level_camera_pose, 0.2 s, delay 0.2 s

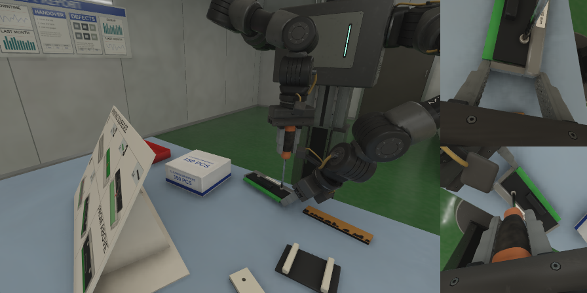R 189 234 587, 0 100 0, -99 0 -12, 29. L 214 374 551, -35 79 50, 82 1 57, 58. Base. Camera 392, 0 36 93, 100 0 0
R547559397500600500401500488029 L553594388465579550582501557058 B500500500

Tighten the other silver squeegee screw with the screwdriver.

R546559397500600500436500576000 L553594388465579550582500557048
